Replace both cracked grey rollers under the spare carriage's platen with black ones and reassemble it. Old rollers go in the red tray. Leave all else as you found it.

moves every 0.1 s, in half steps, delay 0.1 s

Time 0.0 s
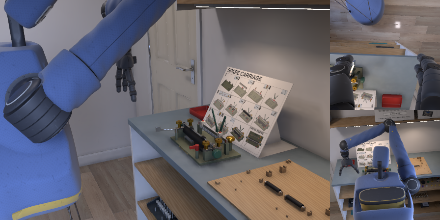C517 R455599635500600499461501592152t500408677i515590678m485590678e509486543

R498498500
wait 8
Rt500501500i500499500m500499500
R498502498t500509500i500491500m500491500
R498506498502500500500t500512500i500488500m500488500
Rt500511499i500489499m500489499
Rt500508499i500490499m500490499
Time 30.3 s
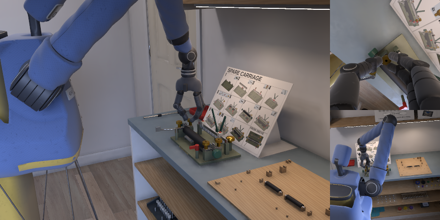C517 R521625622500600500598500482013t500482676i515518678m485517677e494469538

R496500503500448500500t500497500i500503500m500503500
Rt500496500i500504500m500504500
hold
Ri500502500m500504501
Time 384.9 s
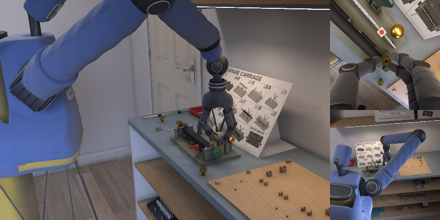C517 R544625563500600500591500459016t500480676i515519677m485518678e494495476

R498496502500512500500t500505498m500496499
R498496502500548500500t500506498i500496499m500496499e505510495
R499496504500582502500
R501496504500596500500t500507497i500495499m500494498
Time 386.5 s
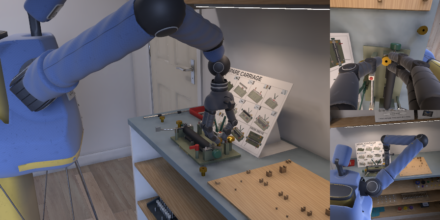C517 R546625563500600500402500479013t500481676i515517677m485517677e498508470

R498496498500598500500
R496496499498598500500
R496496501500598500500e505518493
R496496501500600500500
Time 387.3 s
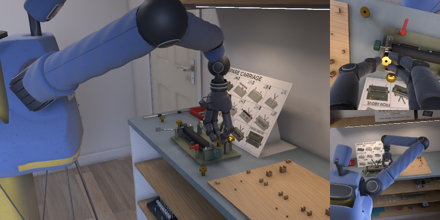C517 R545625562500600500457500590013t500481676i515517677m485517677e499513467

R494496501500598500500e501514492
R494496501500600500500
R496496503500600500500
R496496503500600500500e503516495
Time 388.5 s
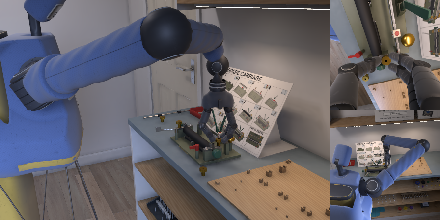C517 R544625563500600500600500506018t500479676i515520678m485520678e501520465

R496498503500500500500
hold
Rt500499501i500501500m500502500
R498496500500494500500t500498501i500502500
R498494500500460500500e496494499
R498494500500424498500m500501500
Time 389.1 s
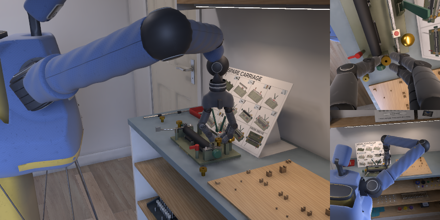C517 R544625563500600500599500510022t500477676i515522678m485522678e501520465

R498492500500404498500e496490503
R498494498500402500500t500499500e496488501
R500494498500400500500
R500494500500400498500i500501500
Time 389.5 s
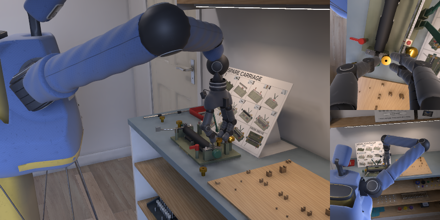C517 R544625563500600500577500563024t500476676i515522678m485523678e500517466

R500496502500402498500e496490503
R500496502500402498500
R500496502500402500500
R500496502498400500500e499490504
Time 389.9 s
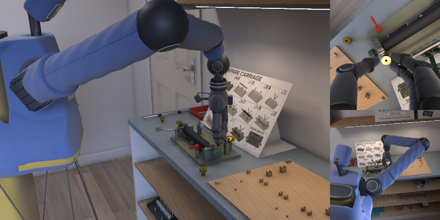C517 R545624562500600500508500600025t500476676i515523678m485523678e499515466

R500498502498400498500
R500496502500402498500e497488505
R498496502500402500500
R498496502500402500500e497486505
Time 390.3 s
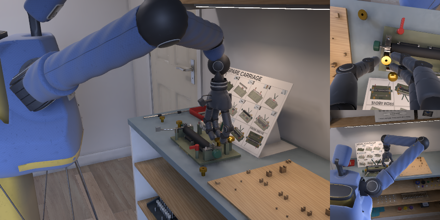C517 R546624563500600500441500581025t500476676i515523678m485523678e499512468

R499498504500400498500
R501496506500400498500
R499498504500402500500e499490506
R499498504500402500500
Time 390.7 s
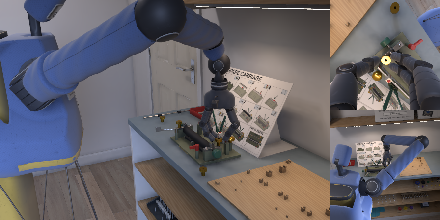C517 R546624563500600500405500531025t500476676i515523678m485523678e498510469

R497496505500402498500
R497496505500400498500e497488505
R496496503500400498500
R497496505500398500500e495484507
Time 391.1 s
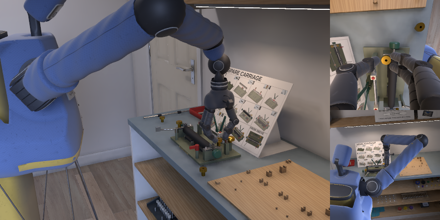C517 R546624563500600500412500452025t500476676i515523678m485523678e498505471

R494498503500398500500
R495498505500396500500e497486507
R494496503500398498500
R496496503500396498500e495484505
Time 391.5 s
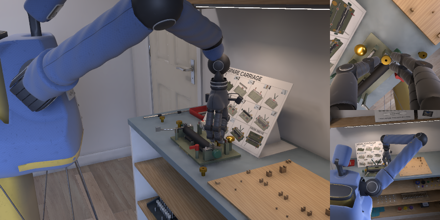C517 R545624564500600500468500405025t500476676i515523678m485523678e497502473

R496498501500398500500
R494498501500398500500e495486505
R494500501500398500500
R496500501500398498500t500504500i500496500m500495500e495486507
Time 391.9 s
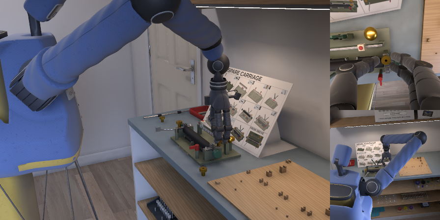C517 R545624564500600500531500405025t500476676i515523678m485523678e496499474

R496502501500400500500
R496500501500404500500t500504500i500496500
R496498501500436500500t500504500i500496500m500501500e496492503
Rt500501499i500499499m500498499
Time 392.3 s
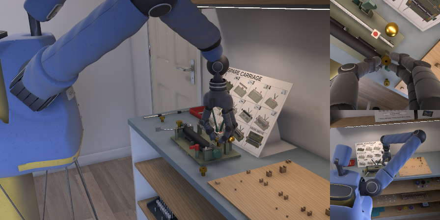C517 R544625563500600500586500449018t500479676i515520678m485519678e495496475

R498498502500496500500t500505498i500497499m500495498
R498498500t500506497i500496498m500493497
Rt500506498m500493498
Ri500497499
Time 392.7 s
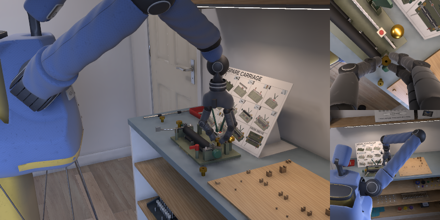C517 R544625563500600500591500459014t500481675i515518677m485518677e494495476

hold
R498496502500518500500t500506498i500497499
R498496502500556500500
R498498502500586500500t500507498i500496499m500493498e507520491
R499498504500598500500m500492498
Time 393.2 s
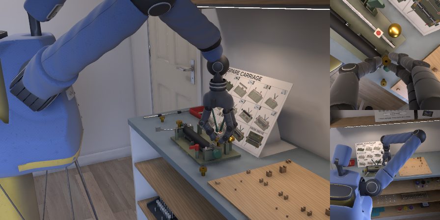C517 R544625564500600500578500437014t500481675i515517677m485518678e495497475

R498496502500598500500t500508497i500495499m500491497
R500496502500600500500t500509497e509522491
R500498502500600500500i500494498m500490496
R500498502500602500500t500510496m500490497e507520493
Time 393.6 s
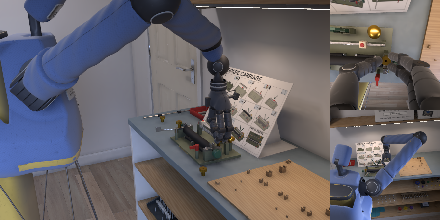C517 R545625564500600500517500402013t500482676i515517677m485518678e496501473

R500498502500602500500
R500498500498604500500
R500498500500604500500e507520493
R498498500500602500500
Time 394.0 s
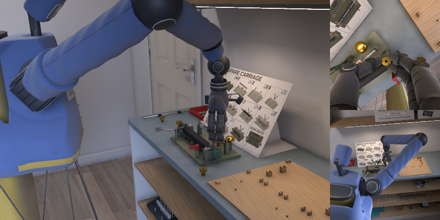C517 R545625564500600500447500415013t500482676i515517677m485517678e497504471

R498496500500602500500
R498498500500600502500e507522491
R498498500500600502500
R498496500500600500500e505520493
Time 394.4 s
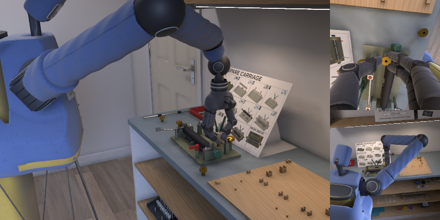C517 R546625563500600500404500473013t500482676i515517677m485517678e498508470

R498498500500600500500
R498498500500598500500e503516493
R498498500500600500500
R496496501500598500500
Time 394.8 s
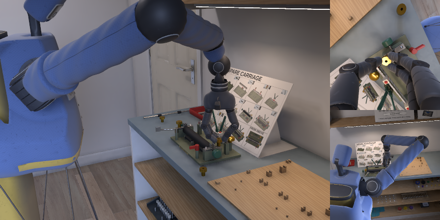C517 R546625563500600500406500535013t500482676i515517677m485517678e499510468

R496496501500598502500e503518492
R496498501500600502500
R496498501500600500500e503514493
R496498501500600500500
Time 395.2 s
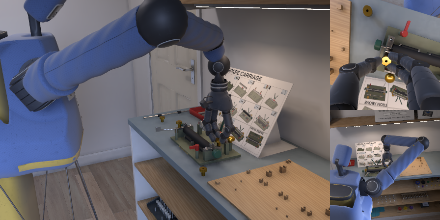C517 R545625562500600500460500592013t500482676i515517677m485517678e499514467

R496496503500598500500
R496498503500598502500e503516493
R496498503500600500500
R496496503500598500500e501514494
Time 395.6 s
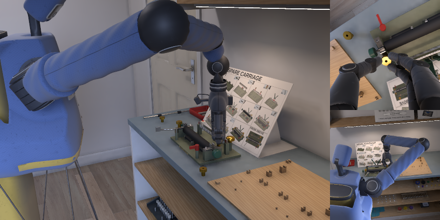C517 R545625562500600500529500596013t500482676i515517677m485517678e500516466

R496498503500600500500
R496496503500598500500t500508497i500495499e503514495
R498496502500598500500t500504499i500498500m500496499
R498498502500598500500t500499500i500501500m500501500e501510496
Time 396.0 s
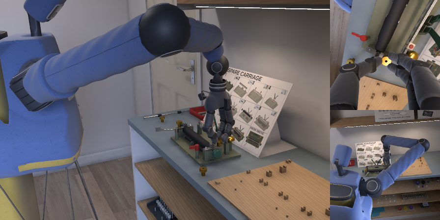C517 R544625563500600500584500553013t500482676i515517677m485517678e501519466

R496498503500588500500t500498500i500502500m500502500e494484503
R496498503500552500500t500498500i500503500m500503500e493474505
R498496502500518500500t500498500i500504500m500503500
R498498500
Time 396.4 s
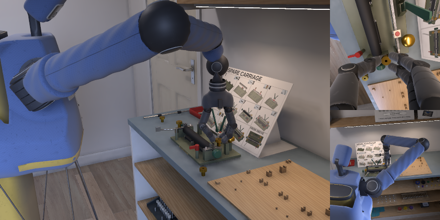C517 R544625563500600500600500507018t500479676i515519678m485520678e500515467

Rm500502500
Rt500499500m500502500
R496496503500500500500t500498500i500501500
hold
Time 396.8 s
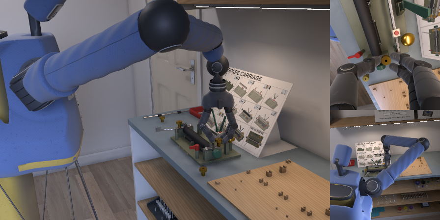C517 R544625563500600500600500506023t500477676i515522677m485523678e500516467

R496496503i500501501
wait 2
R498496500500460500500i500501500
R498494500500420500500e496492499
R500492500500404498500
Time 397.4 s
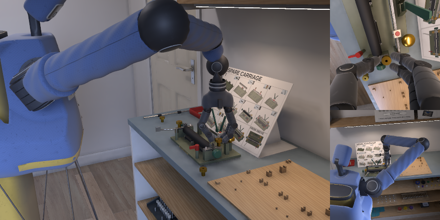C517 R544625563500600500599500516024t500476676i515523678m485523678e500515467

R500492500500402498500e494488501
R500494500500402500500e494488501
R500494500500400500500
R500496500500402500500e499492504
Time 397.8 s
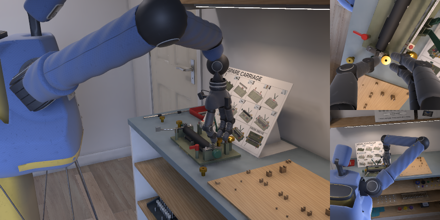C517 R545624563500600500565500576025t500476676i515523678m485523678e499512467

R500498500500402498500
R500496502500400498500e497488505
R498496502500402498500
R501496504500402498500e497486507
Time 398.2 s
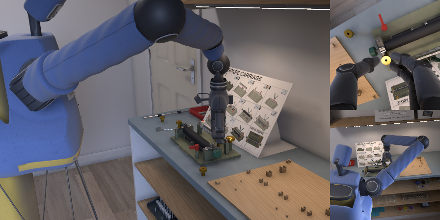C517 R545624562500600500490500599025t500476676i515523678m485523678e498509468

R501498504500400500500
R501496504498400500500
R498498502500402498500e497488507
R498496502500402498500
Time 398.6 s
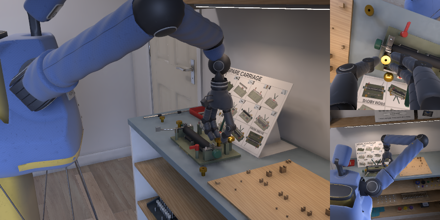C517 R546624563500600500427500569025t500476676i515523678m485523678e497505470

R498496502500402498500
R499496506500402500500e497486507
R499498504500400500500
R497496505500398498500e495484509
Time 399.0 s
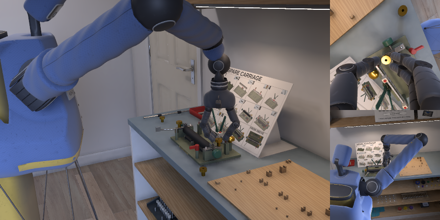C517 R546624563500600500400500504025t500476676i515523678m485523678e496502472

R497498505500398498500
R497496505500398498500e497486510
R497498505500396500500
R494496503500396500500e495482509
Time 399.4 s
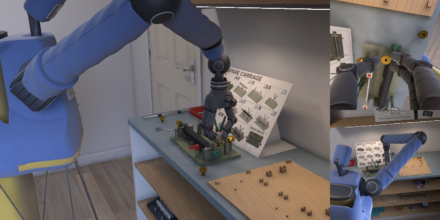C517 R546624564500600500417500444025t500476676i515523678m485523678e496499474

R494498501500398500500
R494496503500398498500e493482509
R494498503500396498500
R494496503500398500500e493484509
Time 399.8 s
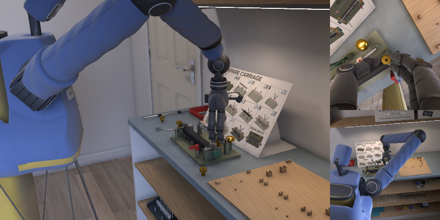C517 R545624564500600500487500401025t500476676i515523678m485523678e494494477

R496498501500396500500
R496500501500396500500e496484511
R496502501500398500500t500504501i500495500m500494500
R496500501500398498500e493484509
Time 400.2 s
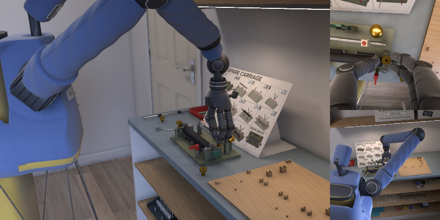C517 R544625564500600500558500418024t500476676i515523678m485523678e493490479

R496500501502406498500t500504501i500495500
R496498501500442500500t500501499i500499499m500498499
R498498502500478500500t500504498i500497498m500497498
Rt500507496i500494497m500494497
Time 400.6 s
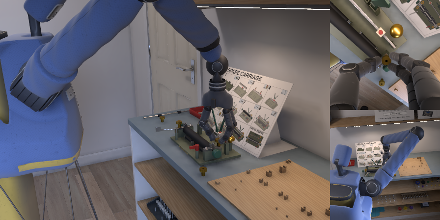C517 R544625563500600500591500458017t500480677i515520678m485518679e492488480

Rt500508496i500493497m500493497
R496496503500510500500t500508496m500493497
R499496504500546500500t500508497i500493498m500492497e512526484
R499496504500584500500
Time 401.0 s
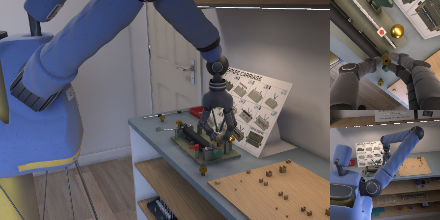C517 R544625563500600500589500455013t500483675i515518677m485518677e492489479

R501498504500602500500m500491497
R501498504500604500500e510526488
R501498504500604500500
R501496504500604500500
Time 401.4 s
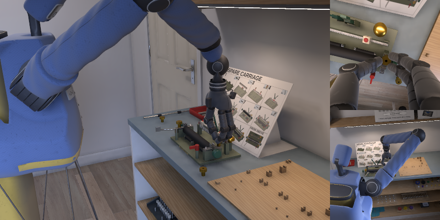C517 R545625564500600500538500408012t500483675i515517677m485517677e494494476

R500498502500604500500e508524489
R500498502500604500500
R500496502500604500500e508522489
R500498500500604500500
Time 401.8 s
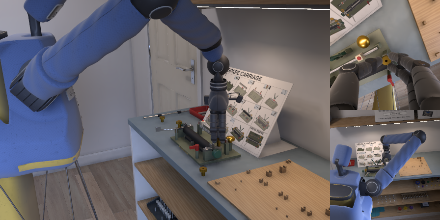C517 R545625564500600500464500407012t500483675i515517677m485517677e496499474

R500498500500602500500e506522489
R498498500500604502500
R498498500500602502500e504520489
R498498498500604500500
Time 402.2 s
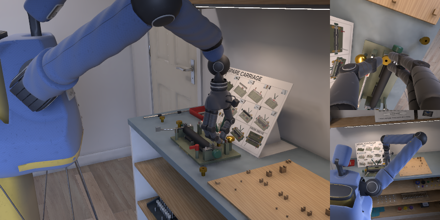C517 R546625563500600500411500455012t500482675i515517677m485516677e497503472

R498498500500602500500
R498498498500600500500e507520491
R498498498500600502500
R496498501500600502500e505518493
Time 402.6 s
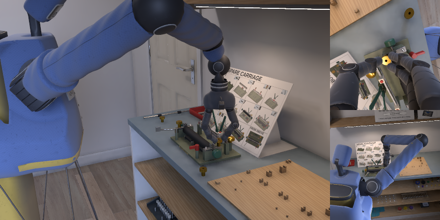C517 R546625563500600500403500526012t500482675i515517677m485516677e498506470

R496498499500600502500
R496498501500598500500e505520493
R496498501500598500500
R494498501500598500500e503516492
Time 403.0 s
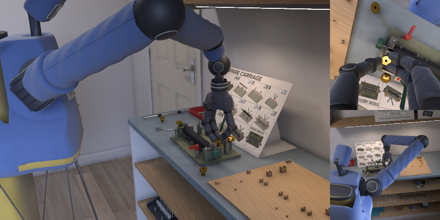C517 R545625563500600500444500583012t500482675i515517677m485516677e498510468

R494498501500600502500
R494498501500600502500e503514495
R494498503500600502500
R494498503500598500500
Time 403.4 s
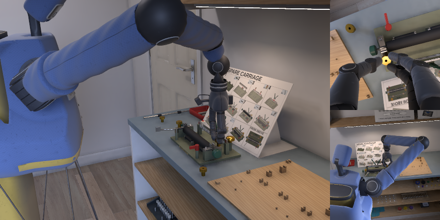C517 R545625562500600500512500599011t500482675i515517677m485516677e499512467

R494498503500598500500e505520493
R494498503500598500500
R495498505500600500500t500507498m500494498e503514495
R496498503500598502500t500503499i500498499m500497499
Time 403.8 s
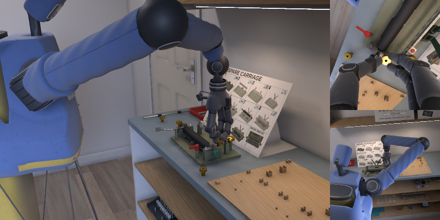C517 R544625563500600500574500567011t500482675i515517677m485516677e500515466

R497498505500598502500t500499500i500501500m500501500e505518495
R497498505500586500500t500498500i500502500m500502500
R496498503500552500500t500497500i500503500m500503500
R496498503500518500500
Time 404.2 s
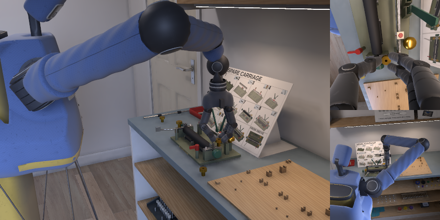C517 R544625563500600500600500509015t500480675i515518677m485518678e501518466

hold
hold
R498496500500460498500e496492499
R500494500500420498500
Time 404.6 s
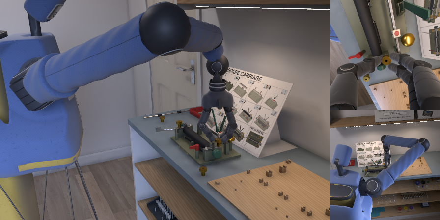C517 R544625563500600500600500508019t500479675i515520677m485520677e500517466

R500492500500402500500e494488499
R500494500500400500500t500499500i500501500m500502500e494490499
R500494500500402500500t500498501i500502501
R500494500500400500500t500498501m500503501e496490501
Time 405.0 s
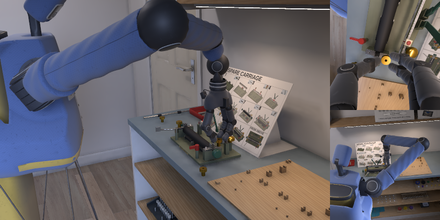C517 R545624563500600500571500570020t500478675i515521677m485521677e499514467

R500496500500400498500t500498501i500502501
R500496500500402498500e496490503
R498498500500402500500t500499500
R500498502500400500500t500499500e497486505
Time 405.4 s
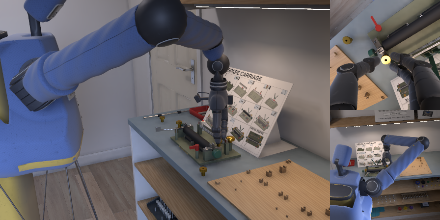C517 R545624562500600500516500599023t500477676i515522678m485523678e498512467

R501498504500402498500
R501496504500402498500
R498496502500400498500e499492506
R500496502500400498500
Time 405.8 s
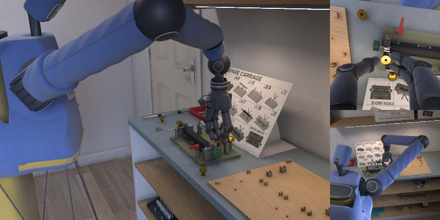C517 R545624563500600500440500580024t500476676i515523678m485523678e498508469

R499496504500400498500e497486508
R499498504500400500500
R499496504500400498500e497486508
R499498504500402498500
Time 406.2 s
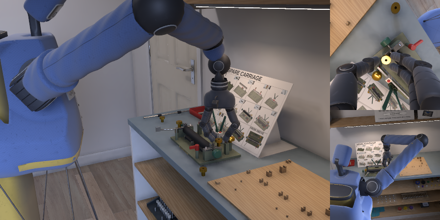C517 R546624563500600500402500521024t500476676i515523678m485523678e497505471

R497498505500400498500
R497498505500400500500e497488508
R497500505500402500500
R497500505500400498500t500504500i500495500m500494500e497484510
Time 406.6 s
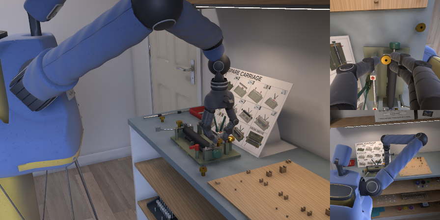C517 R546625563500600500409500459024t500476676i515523678m485523678e497503472

R494502503500400498500
R496500503500406498500t500504500i500495500
R496500503500442500500t500501500i500499500m500499500
Rt500502499i500497499m500498499
